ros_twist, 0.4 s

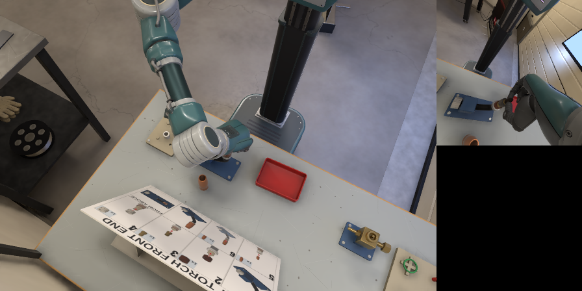R 509 38 153, -1 1 -100, -97 26 1, 0, tips 17 35 106, 19 55 108, 7 45 63, -10 43 56, -22 42 51. Camera 801 180 863, -36 -21 -91, -50 86 -1

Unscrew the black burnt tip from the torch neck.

twist: {linear: {x: 0.000, y: 0.000, z: 0.002}, angular: {x: 0.01, y: 0.00, z: 0.28}}
gripper: {position: 0.000}
thumb: {thumb_x: 0.000, thumb_y: 0.000, thumb_z: 0.000}
index: {index_x: 0.000, index_y: 0.000, index_z: 0.000}
middle: {middle_x: 0.000, middle_y: 0.000, middle_z: 0.000}
ring: {ring_x: 0.000, ring_y: 0.000, ring_z: 0.000}
little: {little_x: 0.000, little_y: 0.000, little_z: 0.000}
